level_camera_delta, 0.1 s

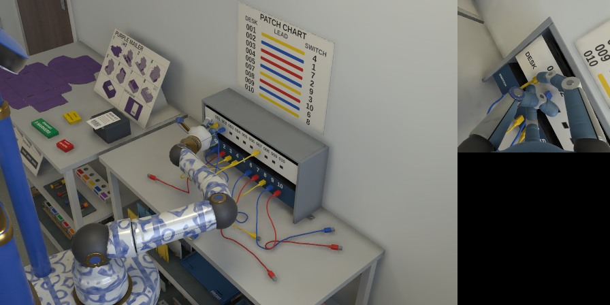R -63 1100 1637, 34 21 92, 90 -35 -26, 22, tips 0 28 103, 15 5 145, -13 1 143. Base. Camera 1291, 0 59 80, 100 0 0

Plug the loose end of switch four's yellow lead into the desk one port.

R500500500500500500510t500500498i505505501m493508503 B500500500
